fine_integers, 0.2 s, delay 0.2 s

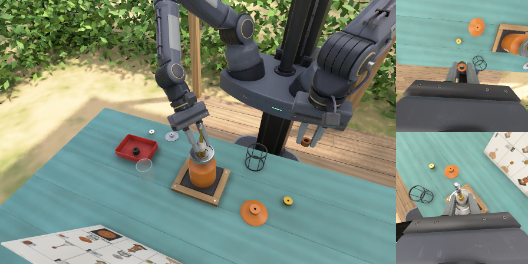R 532 -45 183, 21 61 -76, 95 -32 0, 28. L 436 211 276, 0 0 -100, 22 -98 0, 22. Base. Camera 894 230 710, -55 -43 -72, -59 81 -4
53214,-4469,18328,-21358,-15272,-7821,2804,43561,21052,27621,31208,3401,23,2154,0,0,0

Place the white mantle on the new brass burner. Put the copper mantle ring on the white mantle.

53196,-4482,18351,-21435,-15198,-7831,4502,43585,20890,27621,31208,3400,23,1754,4,-3,0
